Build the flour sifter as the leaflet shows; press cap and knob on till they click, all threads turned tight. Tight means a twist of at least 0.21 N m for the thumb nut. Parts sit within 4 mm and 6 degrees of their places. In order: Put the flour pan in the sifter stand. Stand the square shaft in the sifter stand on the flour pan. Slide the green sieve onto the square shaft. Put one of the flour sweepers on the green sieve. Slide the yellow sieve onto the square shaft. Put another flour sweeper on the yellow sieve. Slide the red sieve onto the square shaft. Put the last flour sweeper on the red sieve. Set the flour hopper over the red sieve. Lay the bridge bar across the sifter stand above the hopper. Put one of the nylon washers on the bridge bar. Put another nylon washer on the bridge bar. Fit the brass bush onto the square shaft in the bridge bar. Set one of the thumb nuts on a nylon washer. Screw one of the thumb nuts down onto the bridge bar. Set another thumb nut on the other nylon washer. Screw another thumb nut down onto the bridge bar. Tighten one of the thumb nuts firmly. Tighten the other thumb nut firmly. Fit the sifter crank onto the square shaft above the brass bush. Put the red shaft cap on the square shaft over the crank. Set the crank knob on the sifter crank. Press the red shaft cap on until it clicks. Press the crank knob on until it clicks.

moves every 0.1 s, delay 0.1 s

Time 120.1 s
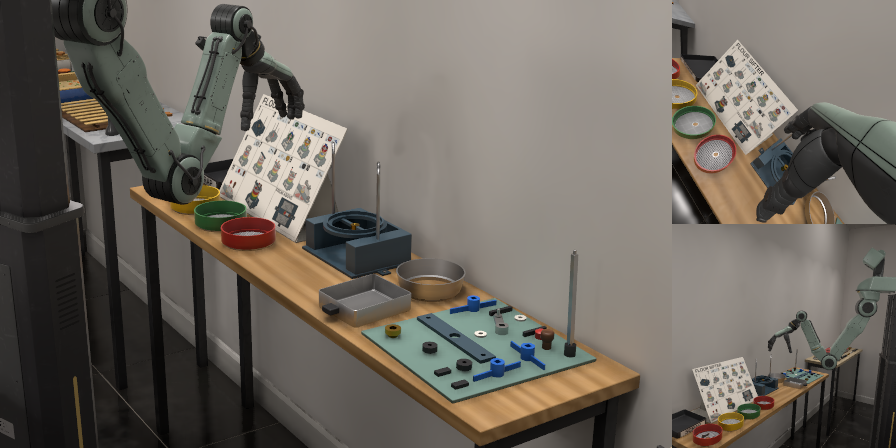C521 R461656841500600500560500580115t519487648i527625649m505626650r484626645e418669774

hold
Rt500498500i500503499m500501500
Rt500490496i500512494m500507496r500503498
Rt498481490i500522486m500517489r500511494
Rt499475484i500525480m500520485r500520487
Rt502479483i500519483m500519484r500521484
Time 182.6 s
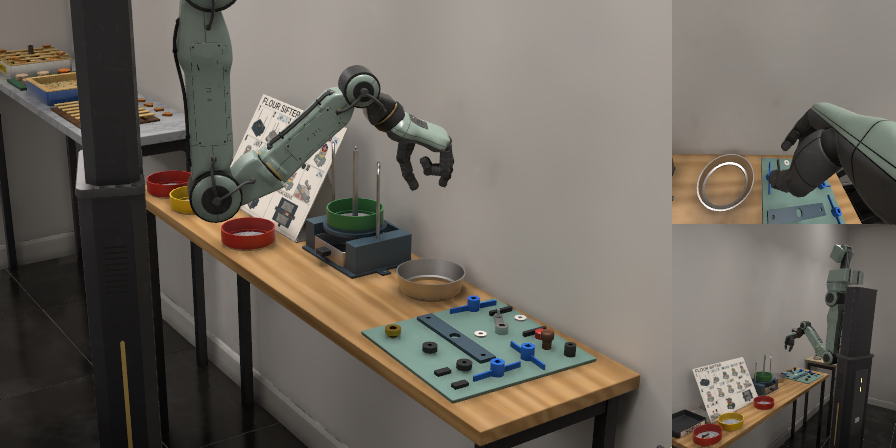C521 R550673775509598518600491502023t519527649i520586650m508553590r487548580e445669750

R529508471503506501500
R528509471503505501500
R527509471502505501500
R527511471502505501500
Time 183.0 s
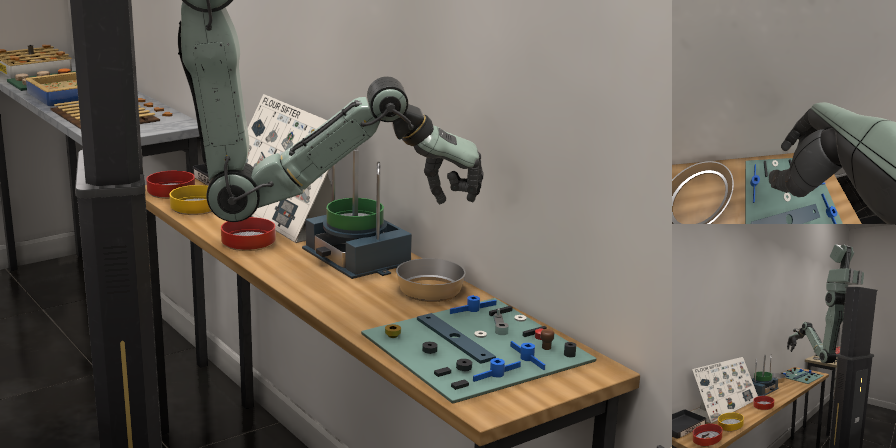C521 R562677762508597522600493494023t519527649i519586650m508553590r487548580e455668750

R526513471502505501500
R525514470503505501500
R524515470503505501500
R523516470502505500500
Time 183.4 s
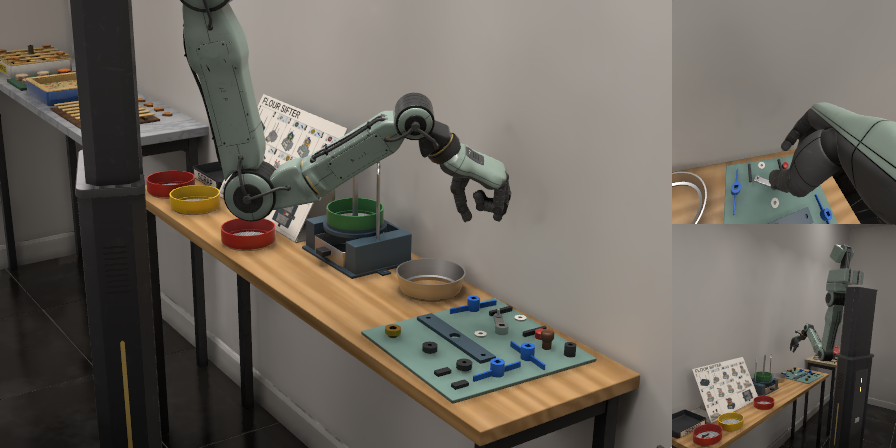C521 R573683749507596527599496487023t519527649i519586650m508553590r487548580e463667746

R521518470502505500500
R520520470502505500500
R518521470501505500500
R515523470501504500500
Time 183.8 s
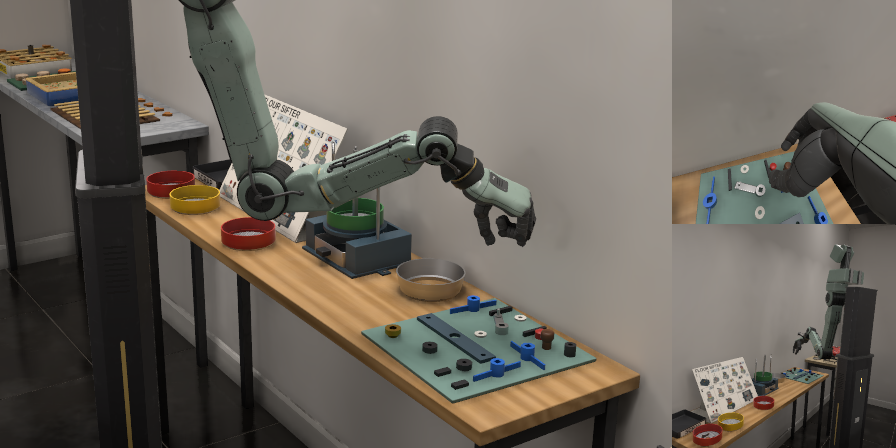C521 R583691736508595530598498480023t519527649i519586650m508553590r487548580e469665742

R513525471502504500500
R511528472501504500500
R509530474501503500500
R506533476501502500500
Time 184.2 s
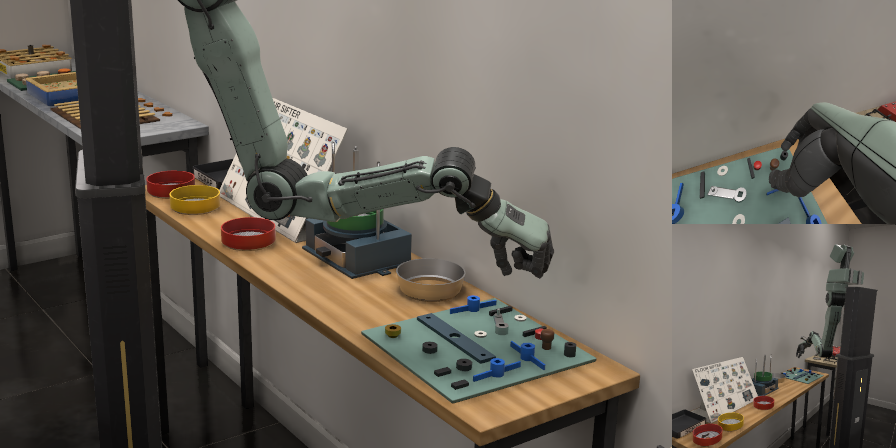C521 R588702723509594532597499475023t519527649i519586650m508553590r487548580e474663738

R503535479500502500500
R501537483
R500535489
R500529494
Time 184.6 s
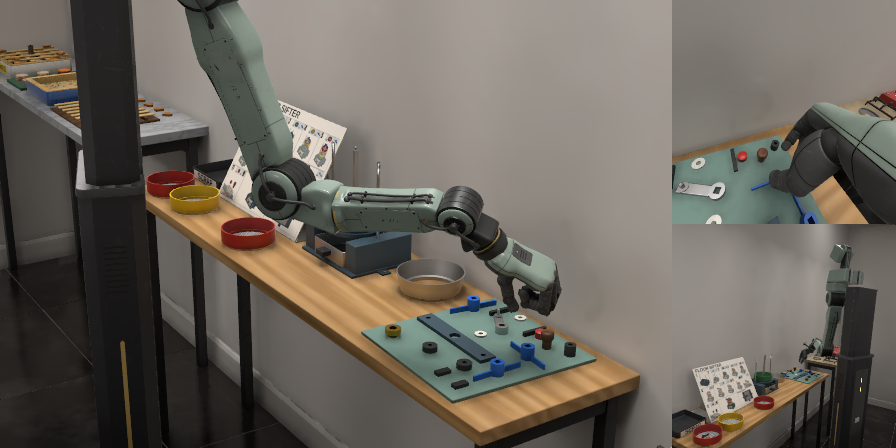C521 R590718714509594533596500473023t519527649i519586650m508553590r487548580e476662735

R500519498
hold
R499501500
hold
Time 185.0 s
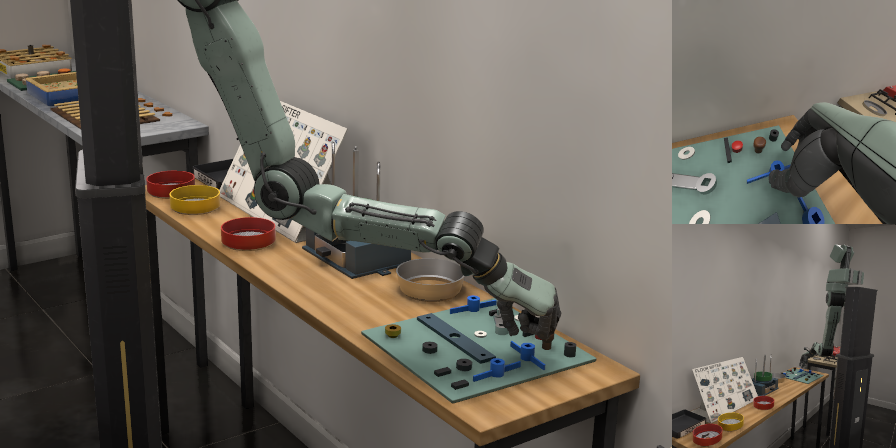C521 R590725713509594533596500473023t519527649i519586650m508553590r487548580e476662735

hold
hold
hold
R500510500
R500520500
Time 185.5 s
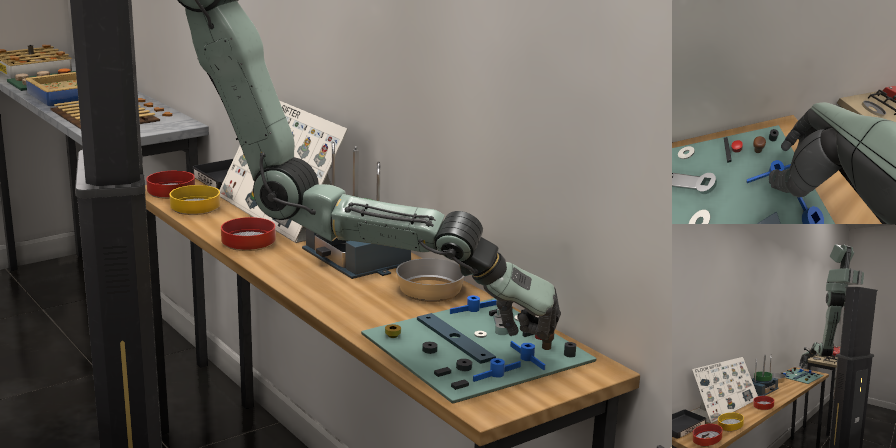C521 R590726713510594532596500473023t519527649i519586650m508553590r487548580e477662734

R500521500501501500500
R500515500
R500508500
hold
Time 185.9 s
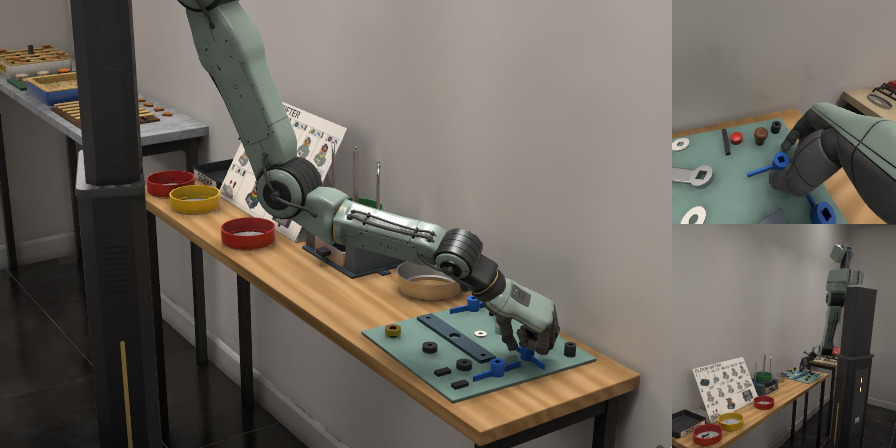C521 R590733713510594533596500472023t519527649i519586650m508553590r487548580e478661734

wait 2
Rt500502500i500498500
Rt500505500i500495500
Rt500505500
Rt500505500i500495500
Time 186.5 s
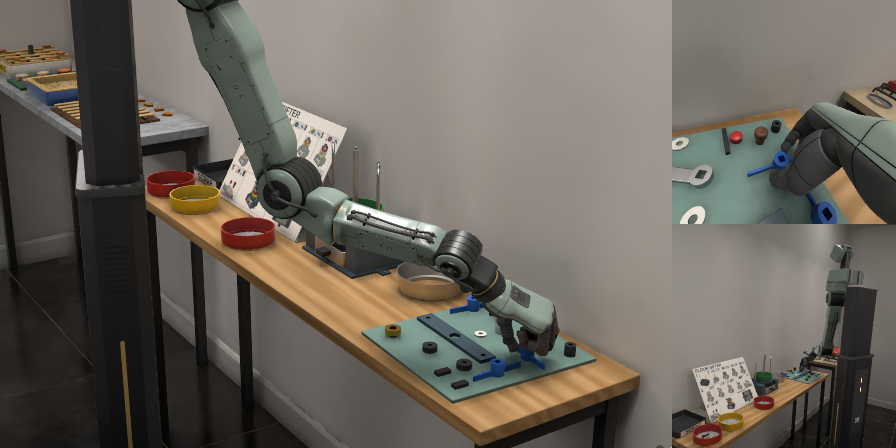C521 R590733713510594533596500472018t519531649i520582650m508553590r487548580e478661734

Rt500504500i501495500
Rt500504500i501495500
Rt500504500i501495500
Rt500504500i500495500
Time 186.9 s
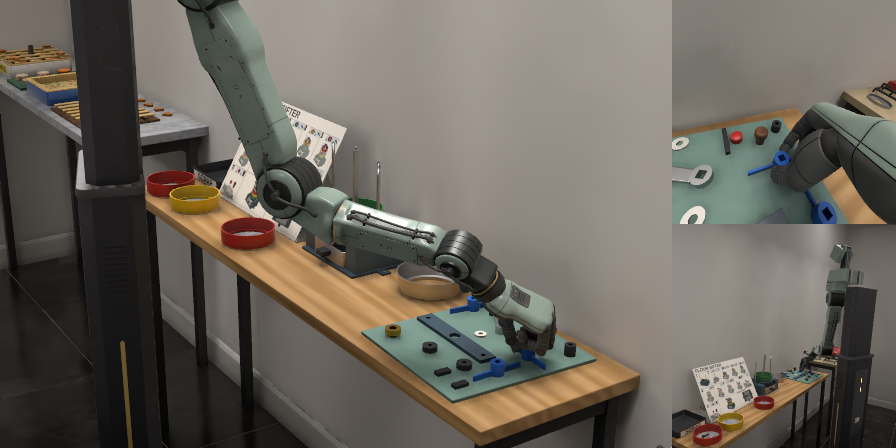C521 R590733713510594533596500472011t519535649i521578650m508553590r487548580e478661734

Rt500503499i500496499m500500499
Rt501508497i501491497m500500497r500500497
Rt501514495i502486495m500499496r500500496
Rt501515496m500500496
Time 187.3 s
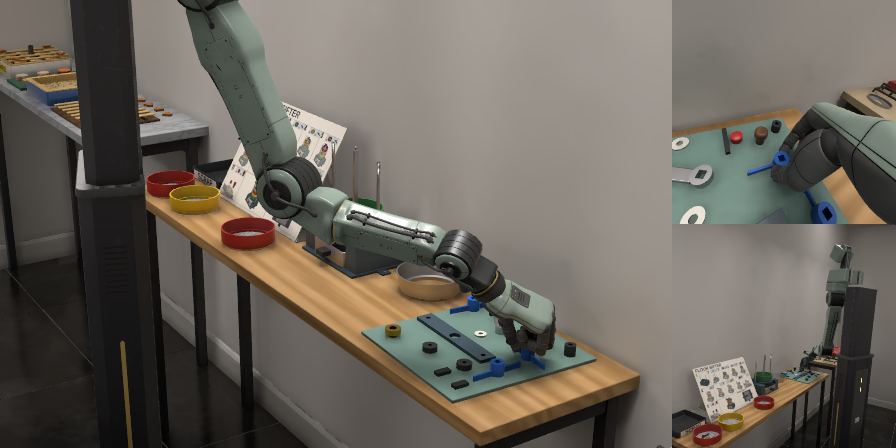C521 R590733713510594533596500472009t520536648i521575650m508552587r487548577e478661734

Ri502487496m500500496r500500496
Rm500500496
Rm500500496r500500497
Rm500500496r500501497
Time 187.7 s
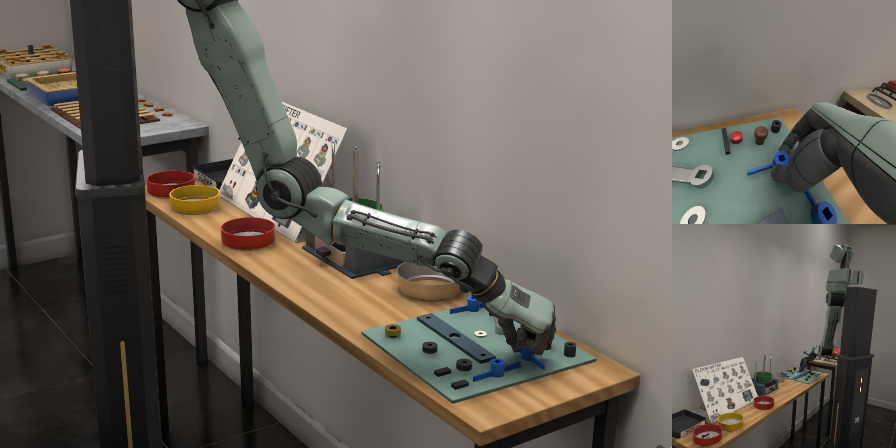C521 R590733713510594533596500472009t520536648i521575650m508552582r487548573e478661734

hold
R500498501m500500496r500501497
R498488503
R494477506m500501497r500501497
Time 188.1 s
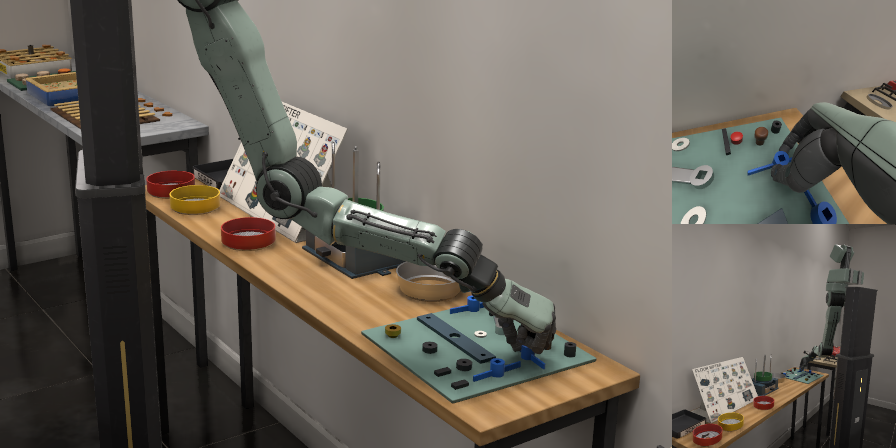C521 R589731714510594533596500472009t520536648i521575650m508553578r487550570e477662734

R486472516
R478470526
R472470534500499500500r499502499
R469469538
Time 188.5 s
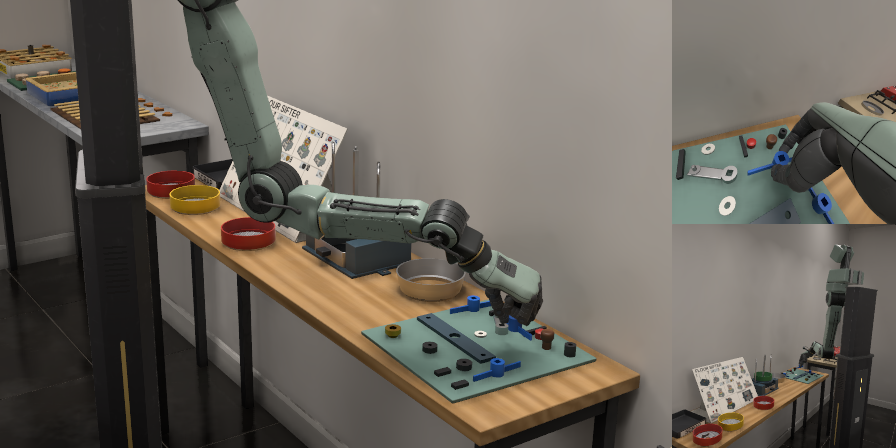C521 R581718724510594532596499472010t520536648i521575650m508554576r487551568e465666741

R466469541501499501500
R464468545502499501500
R463468548
R464468549502498501500
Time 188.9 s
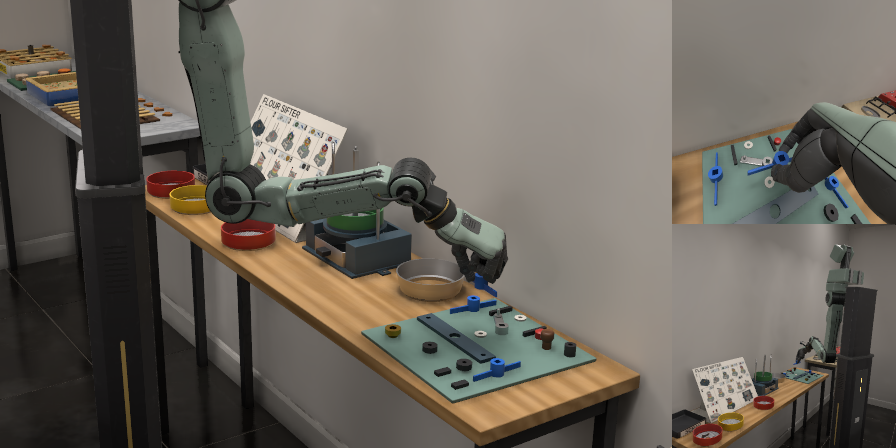C521 R566704743510594533596499472010t520536648i521575650m508554576r486552567e448669749

R464469550
R465470550
R467471550502498501500
R469472549
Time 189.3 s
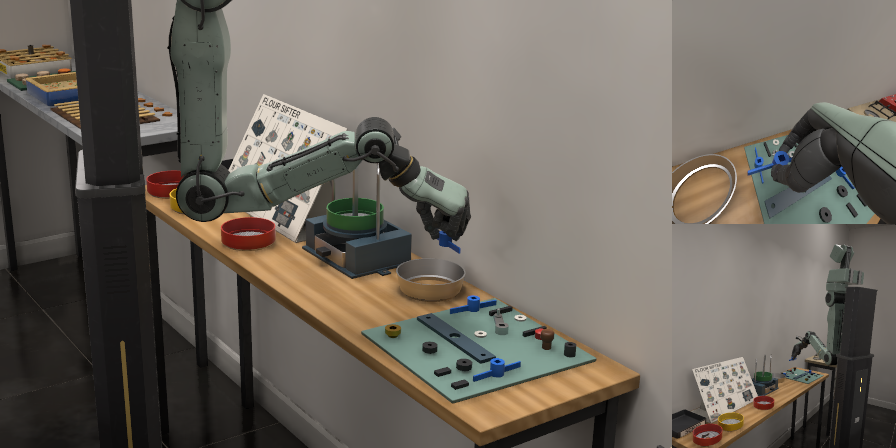C521 R550690765509594534597500474010t520536648i521575650m508554576r486552567e434668750

R472475547
R474478544
R476479542501498500500
R477479542
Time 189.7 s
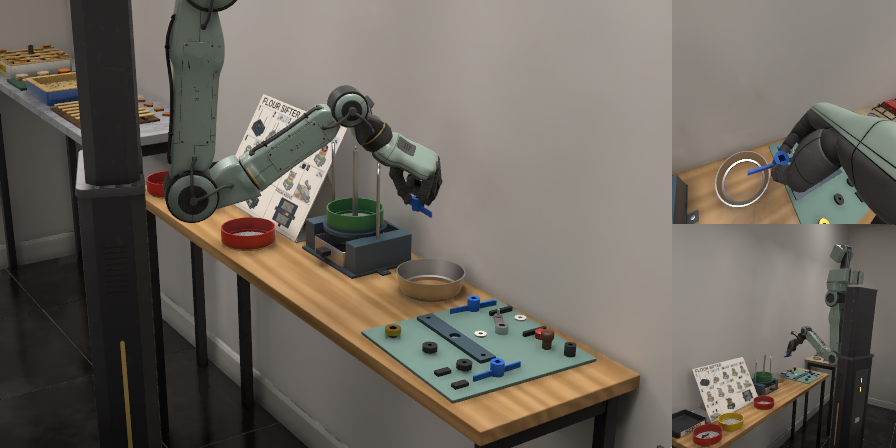C521 R539680784509593534597500475009t520536648i521575650m508554576r486552567e430668746

R478480542502498501500
R478481543
R479482542
R480482542
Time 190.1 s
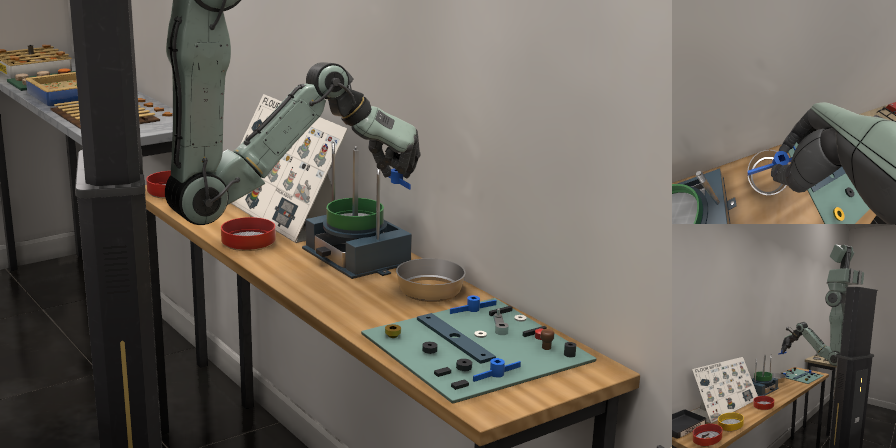C521 R529671802509593536597500476009t520536648i521575650m508554576r486552567e435668745

R481483543
R481483545501498501500
R480483547
R478484551
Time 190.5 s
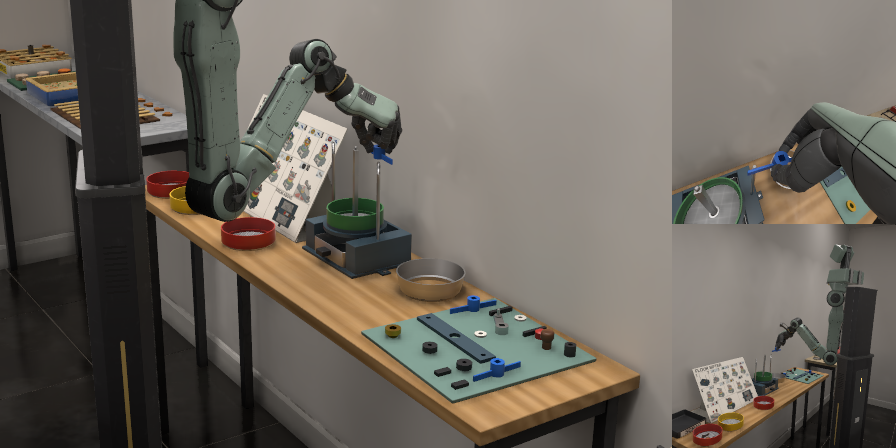C521 R521664821508593536597500477009t520536648i521575650m508554576r486552567e445669753

R477486555
R480494550
R484503540
R490511525
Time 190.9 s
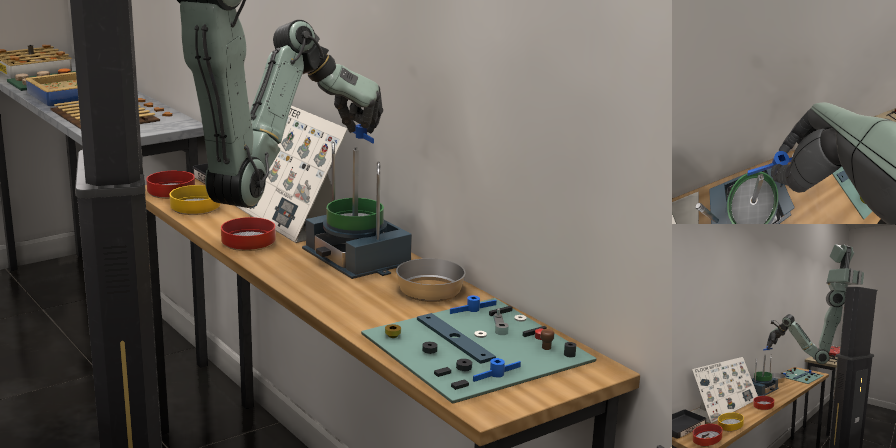C521 R512661842508593536597501477009t520536648i521575650m508554576r486552567e451667767

R496515510
R499512501
R500505499
hold
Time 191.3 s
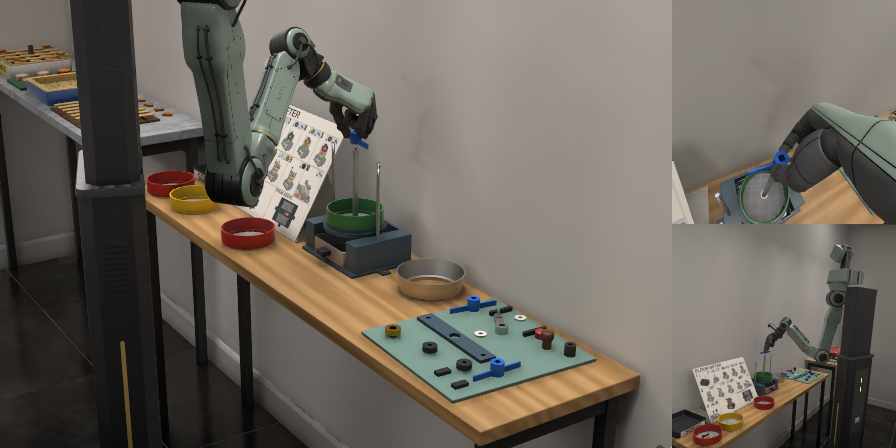C521 R511666844507593536597501477009t520536648i521575650m508554576r486552567e449667765

hold
hold
hold
hold
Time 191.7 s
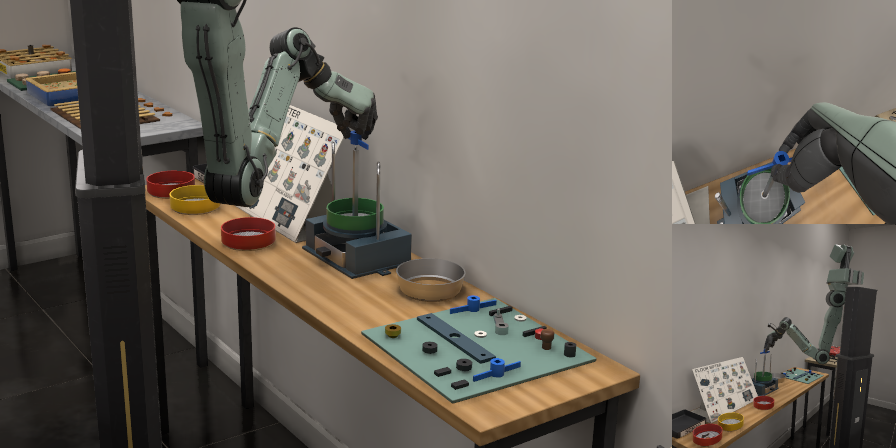C521 R511666845507593537597501477009t520536648i521575650m508554576r486552567e449667765

R500501500
R500503501
R500504500500499501500
R500504500
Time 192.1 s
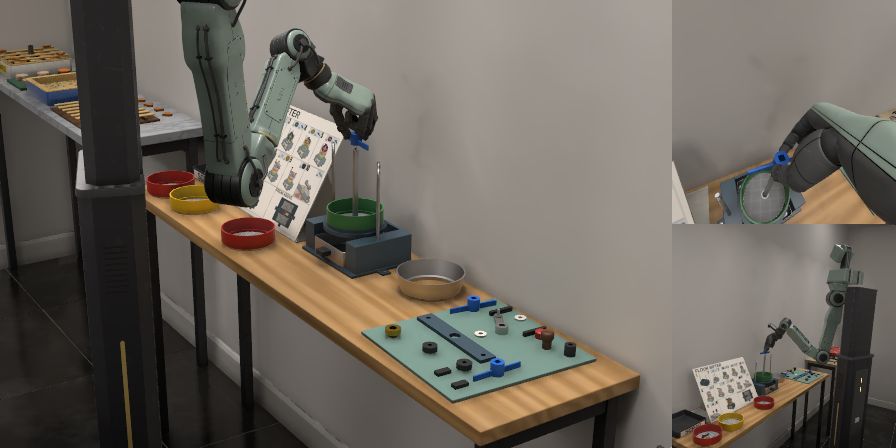C521 R511667845507593537598502478009t520536648i521575650m508554576r486552567e449668764

R500504500
R500505500
R500505500
R500505500
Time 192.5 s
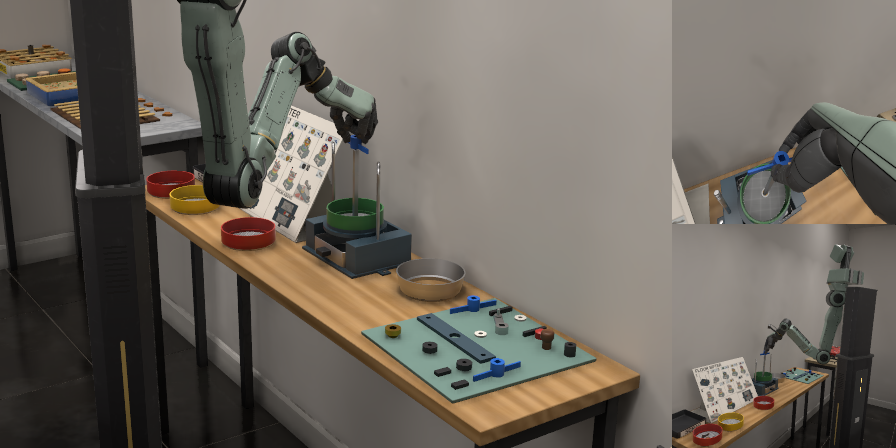C521 R511669845506593537598502478009t520536648i521575650m508554576r486552567e449668763

R500504500
R500504500
R500505500
R500505500
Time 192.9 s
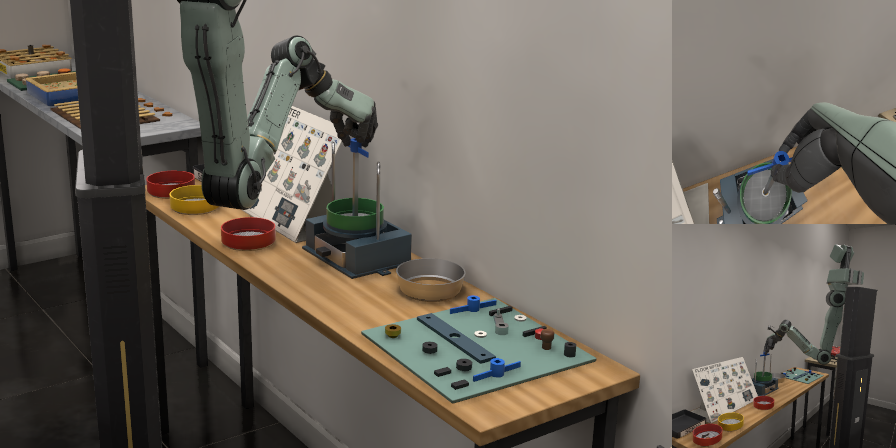C521 R511671845506593537598502478009t520536648i521575650m508554576r486552567e448668762

R500504500
hold
hold
R500512502498498500500
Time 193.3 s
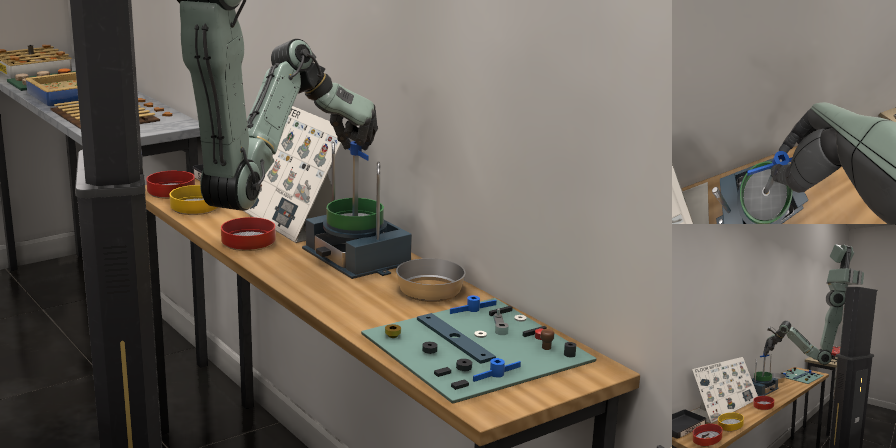C521 R511672845506593537598502478009t520536648i521575650m508554576r486552567e448668761

R499525504497496499500
R499533505498495499500
R499535504498496500500
R500537502499497500500
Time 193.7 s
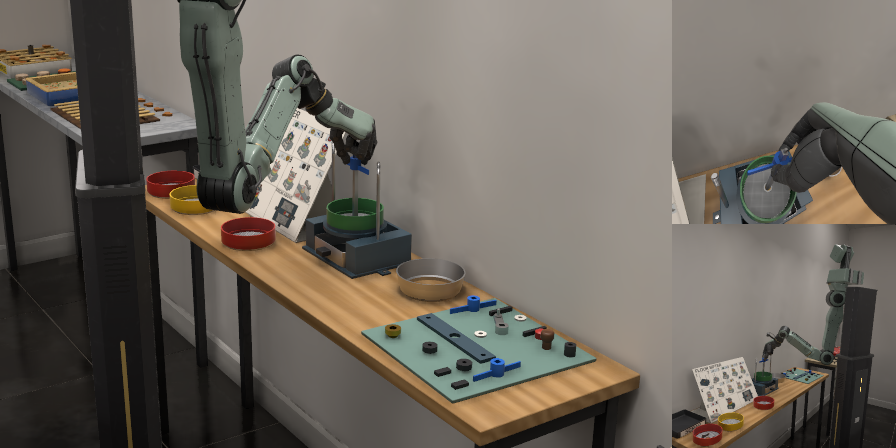C521 R511685847505594533599501484009t520536648i521575650m508554576r486552567e446668757

R500538501
R500539499
R500538499
R499537499
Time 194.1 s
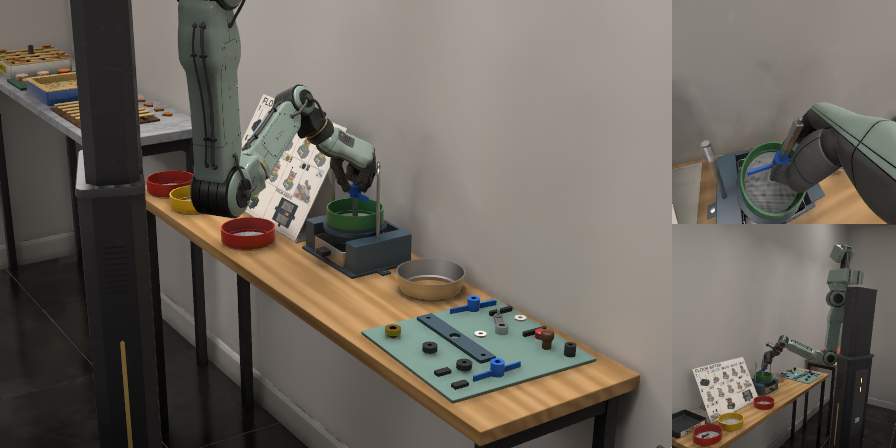C521 R511702847504594533599501486010t520536648i521575650m508554576r486552567e444669752

R500533500
R500524500
R500514499
R500506499
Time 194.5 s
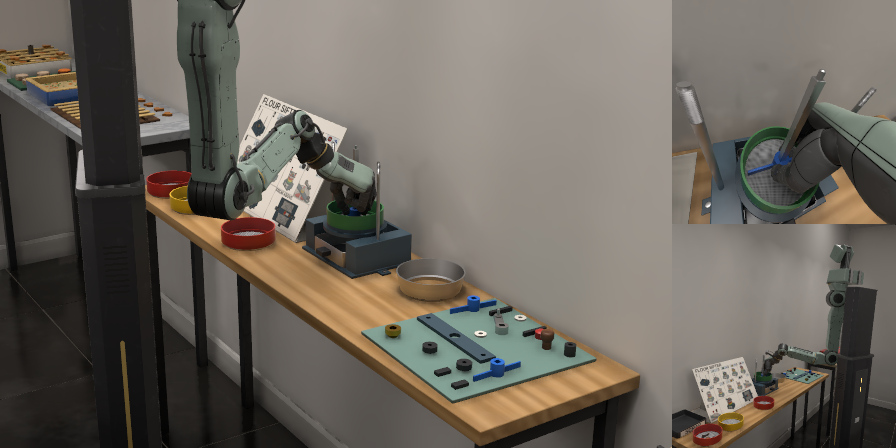C521 R511713847504594533599501486010t520536648i521575650m508554576r486552567e443669750

R500501500
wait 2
Rt500507498i501493498
Rt500501500i500500501
Rt500499500i500501500
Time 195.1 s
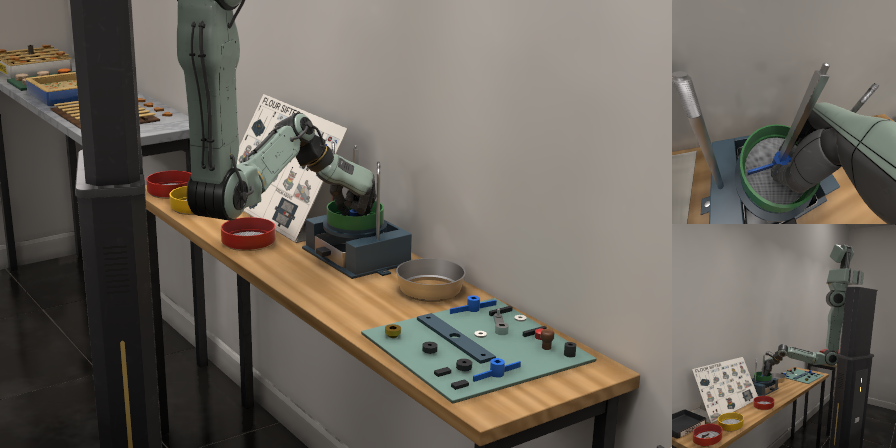C521 R511713847504594533599501486011t519536648i521576650m508554576r486552567e443669750

hold
Rt500499500i500500499
Rt500499500i500501500
Rt500495500i499505500m500500501r500500501
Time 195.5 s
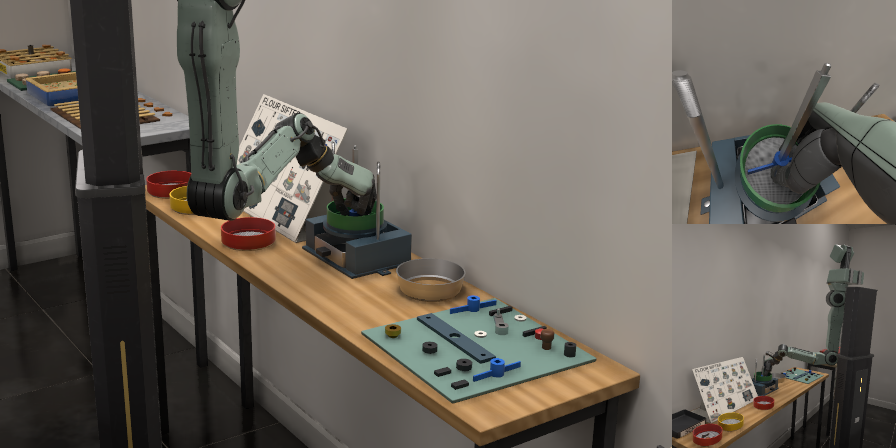C521 R511713847504594533599501486013t519534648i521577650m508554576r486552567e443669750

Rt500494500i499506500m500499506r500498505
Rm500500507r501497508
Rt500498500m500500507r501497508
R500495500m500501505r500499506
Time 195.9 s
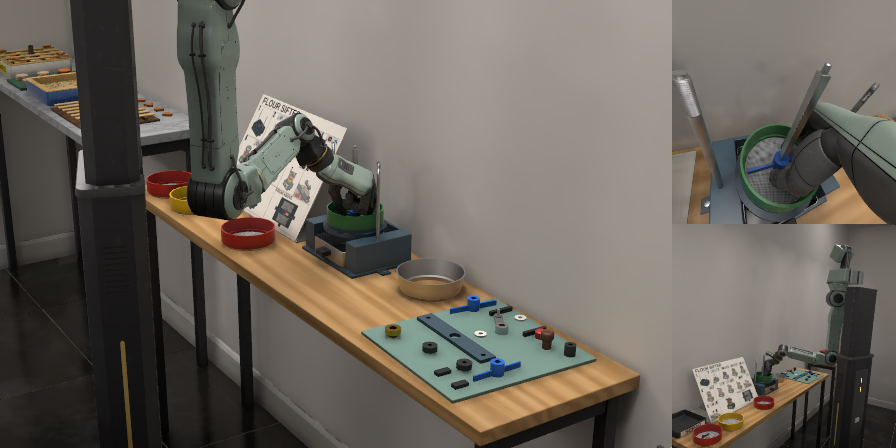C521 R511713847504594533599501486021t519528648i520584650m508553583r487549575e443669750

R500485500r500499505
R500478500m500500503
R500476500
R497478497m499500502
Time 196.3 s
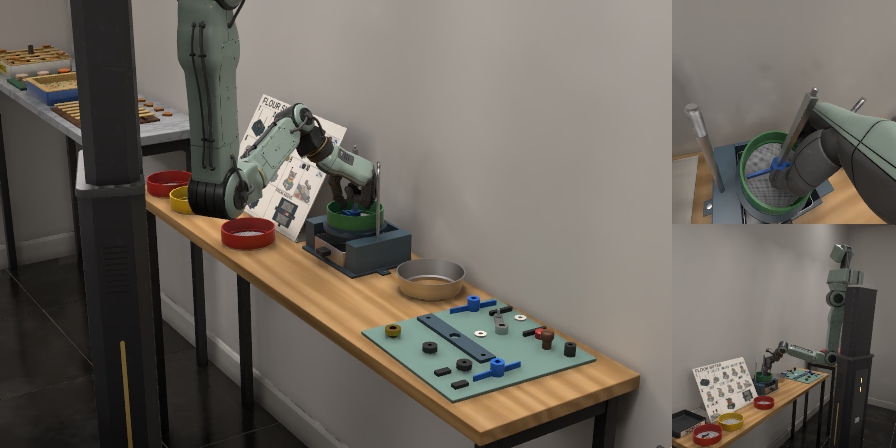C521 R511705847504594533599500486021t519528648i520584650m508553587r487548579e443669751

R491481490m499500502
R482487487
R472494489
R466499497m500500501
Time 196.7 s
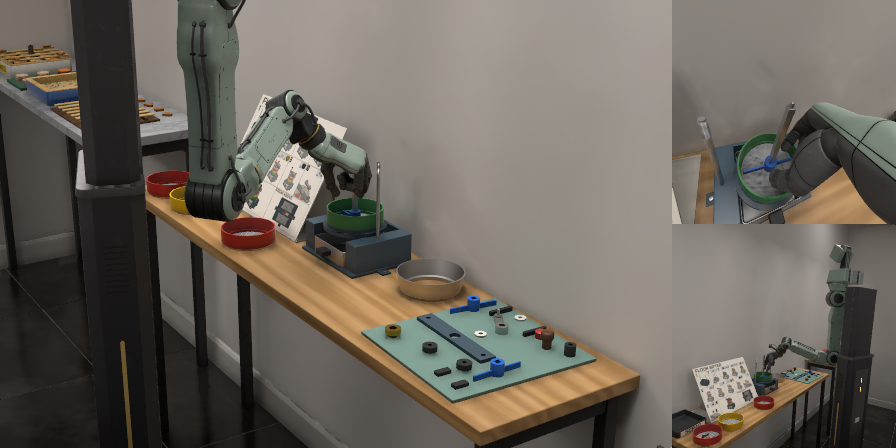C521 R503699842505594533599500485021t519528648i520584650m508553589r487548579e441669745

R463500507
R461501516
R460501524
R464501523
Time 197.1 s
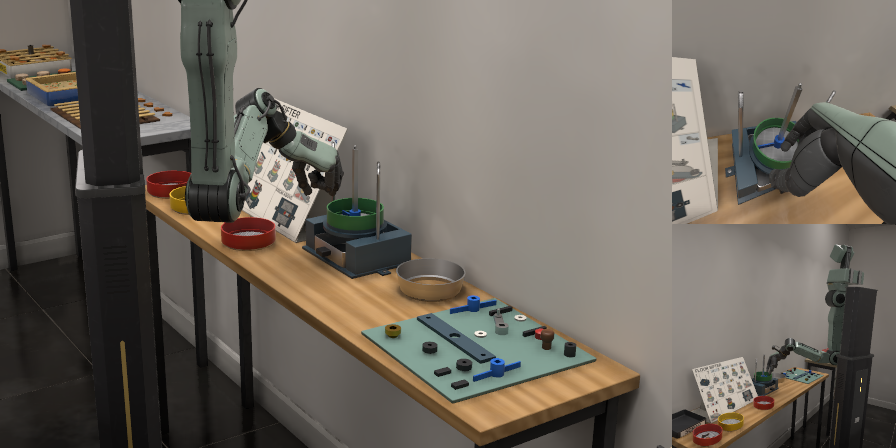C521 R486699848505594533599500485021t519528648i520584650m508553589r487548579e443669747

R471500516
R481500508
hold
hold
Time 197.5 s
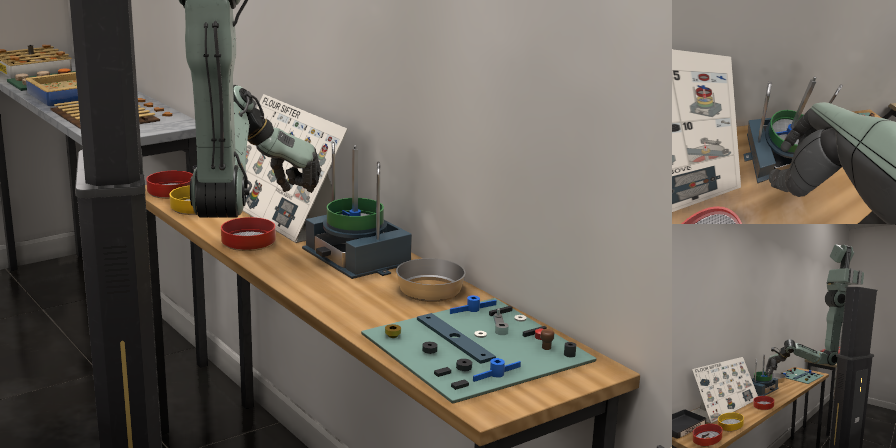C521 R478699853505594533599500485021t519528648i520584650m508553589r487548579e443669751

R500500500
hold
Rt500499501i500502501m500500502
Rt500491502i501512502m500501513r500499506
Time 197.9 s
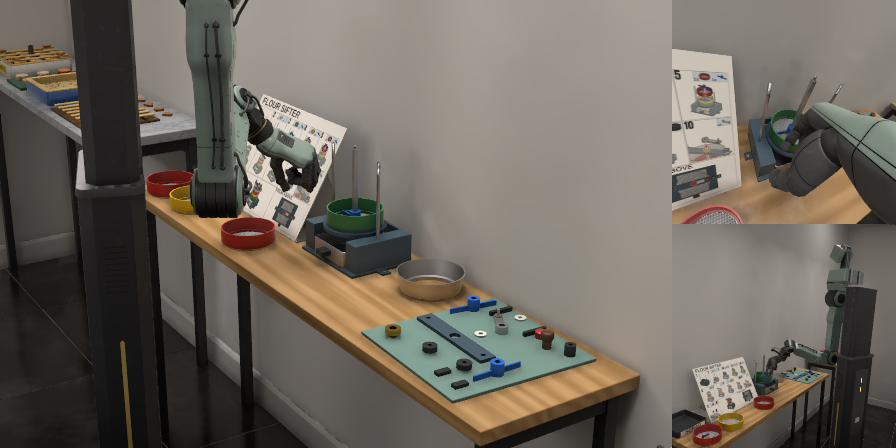C521 R478699853504594533599501486022t519528649i520585650m508553590r487548579e443669751

Rt500476502i502524502m498512537r499503531
Rt500466499i502533499m497546554r498526557
Rt501468497i506526498m498569544r496566557
Ri506517497m500550523r498568534
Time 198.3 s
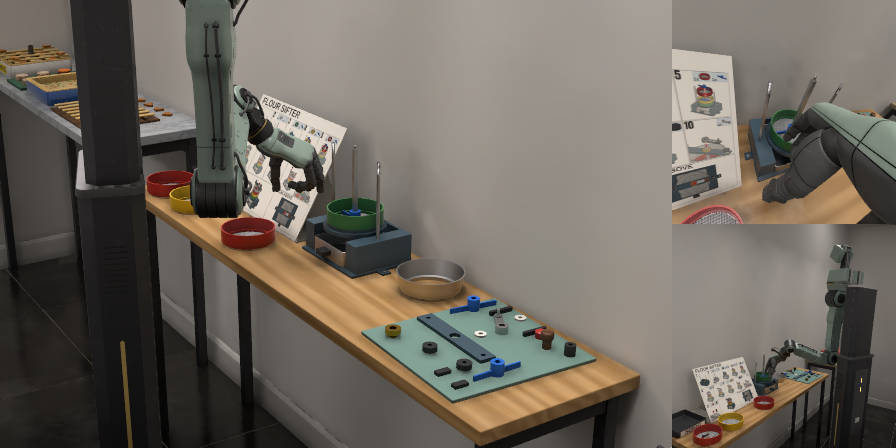C521 R478699853504594533599501486092t519495649i523619651m505593646r484573638e443669751

Rm501528502r500546508
Rm500512499r501520498
Rr500511498
R495502505500499500500t500503501i500496501m500494501r500498499
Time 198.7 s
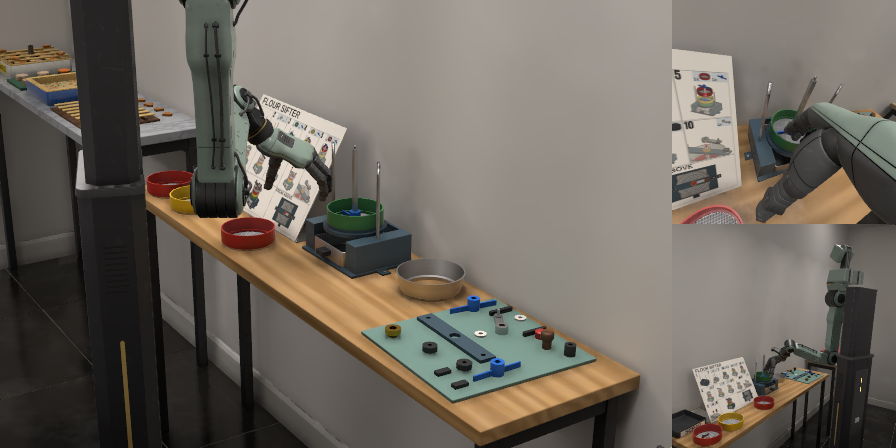C521 R478699853504594533599501486115t520487647i527625649m505624649r484623646e443669751

R484505515499496499500t499507501i500493501m500487500r500491500
R475508523498491499500t499510501i500490500m500488500r500488500
R470509528497485498500t500511500i500490500m500491500r500489500
R469510529496480497500t500510500i500490500m500491500r500490500
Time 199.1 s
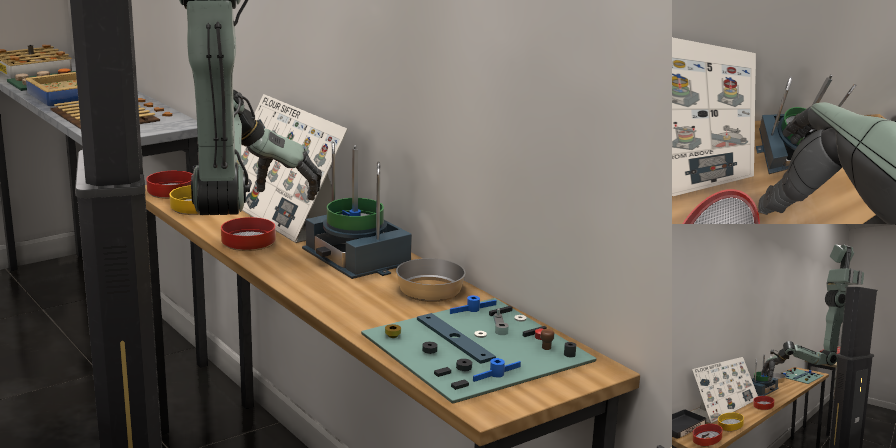C521 R468703861502595531600498499096t519497649i527614650m505611650r484611645e443669756

R468510530496477497500t500510500i500490500m500489500r500489500
R468510529496474497500t500510500i500490500m500489500r500489500
R468509529497472496500t500511500i500489500m500489500r500489500
R468510529497471495500t500511500i500489500m500489500r500489500
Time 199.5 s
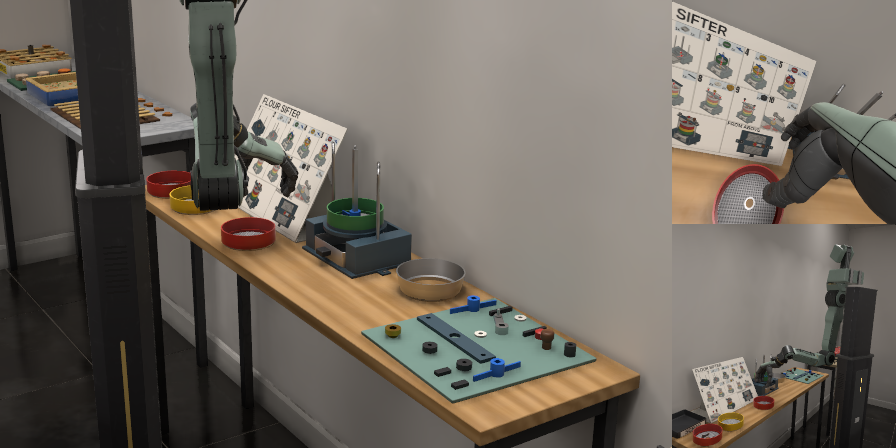C521 R454707874498597524593493537070t519510649i527601650m505597650r484597645e441668761

R468510530498470494500t500510500i500489500m500489500r500489500
R468510530499470494500t500510500i500489500m500489500r500489500
R468509529499470494500t500510500i500489500m500489500r500489500
R468509529500470494500t500510500i500489500m500495500r500495500
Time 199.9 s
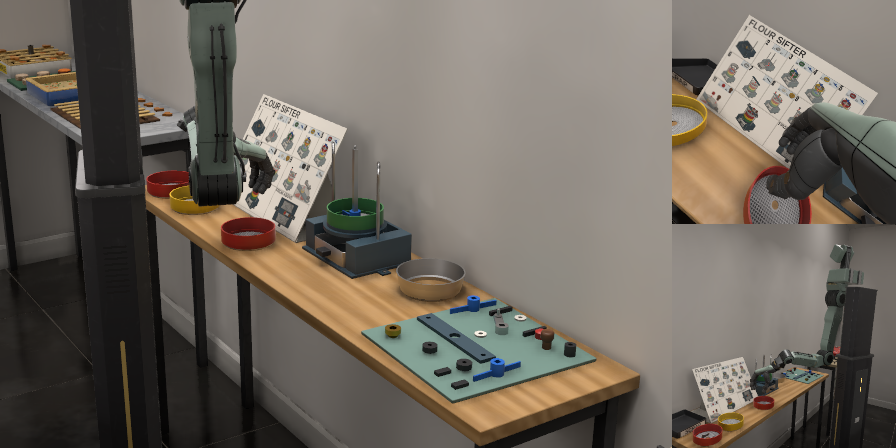C521 R440712887498598519567488574044t519522649i527587650m505583650r484583645e440667767

R468510528501470494500t500510500i500494500m500495500r500495500
R468510528502471494500t500505500i500495500r500498500
R468510529502473494500t500502499i500497499m500497499
R468510529502475495500t500501500i500498500m500499500
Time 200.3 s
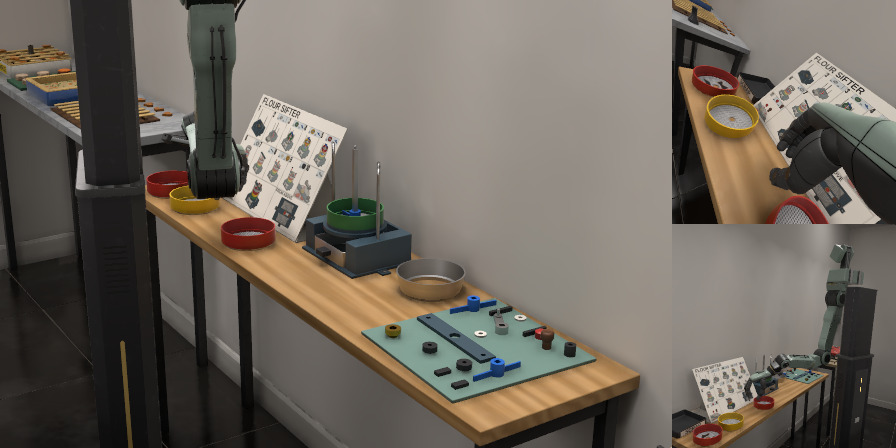C521 R426717900500598519528482594029t520531649i527579650m505578650r484579645e438666775

R468509529503478496500
R468509529503481497500t500506499i500497500m500499500
R468510529503485498500t500501500i500499500m499500500
R471509526502490499500t500502500i500501500
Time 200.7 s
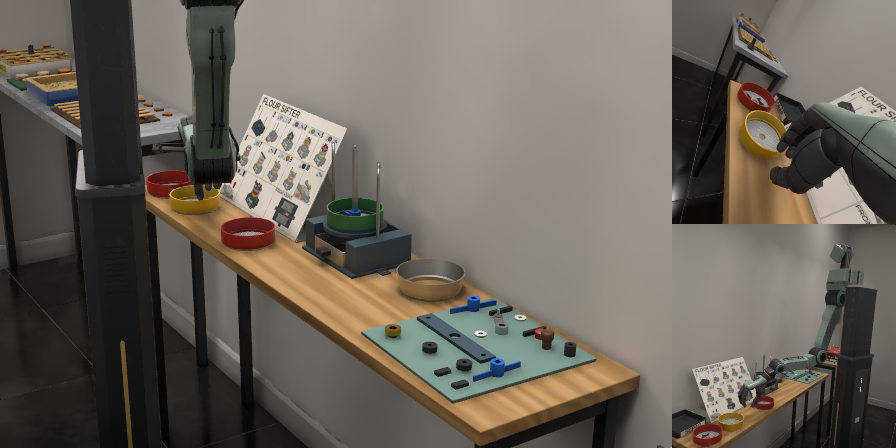C521 R411721913500598521499479598024t520534648i527576650m505578650r484579645e435661788

R476507521501495500500i500502500m500501500
R484504514i500501500
R494501506
hold
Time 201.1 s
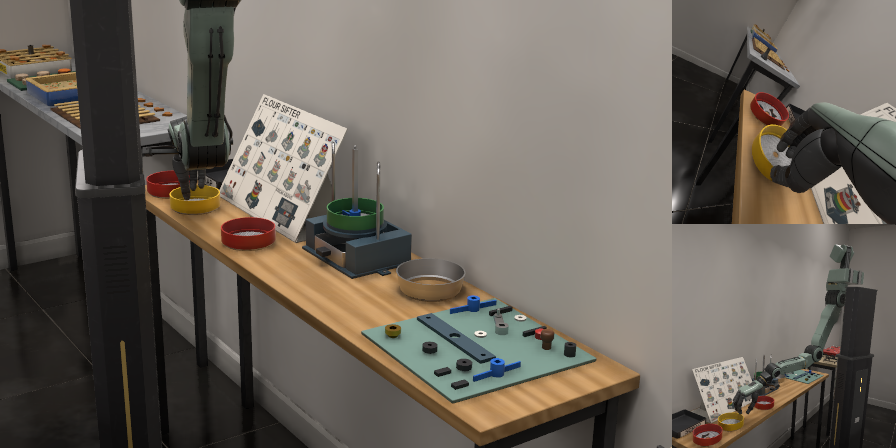C521 R404723920499598522495478597025t520534649i527578650m505578650r484579645e432657796

hold
hold
hold
hold
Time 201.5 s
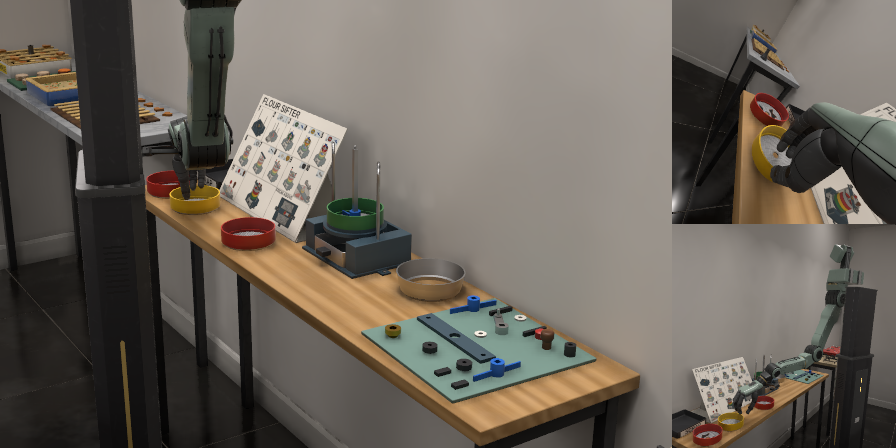C521 R404723919499598522495478597025t520534649i527578650m505578650r484579645e432657796

hold
R500508499
R500516499
R500520499
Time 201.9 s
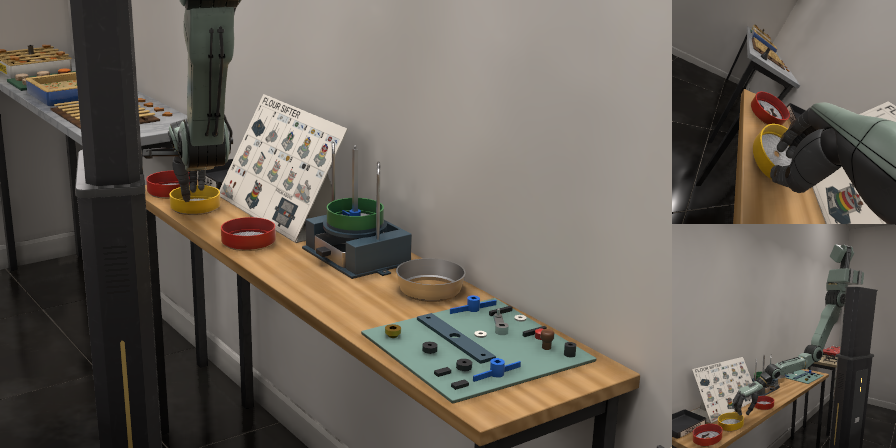C521 R404727919499598522495478597025t520534649i527578650m505578650r484579645e432657796

R500518500
R500515500
R500510500
R500505499
